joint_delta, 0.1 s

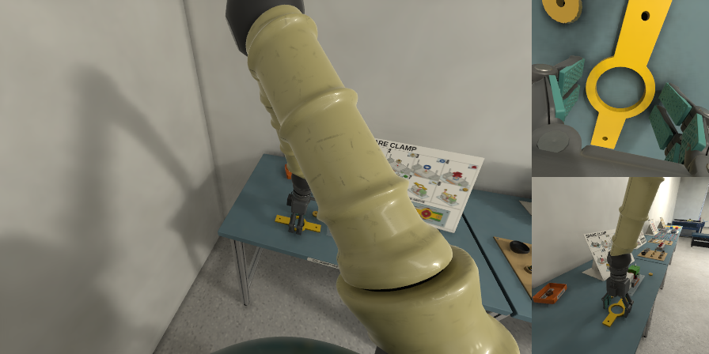R joints 129 -5 -22 121 63 -23 59, 589 -370 16, 0 0 -100, -76 65 0, 88. Torso joints 688. Base. Camera 129 -34 698, 72 -30 -63, -39 -92 0

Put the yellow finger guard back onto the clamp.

R499503502500502504497500 B500500500
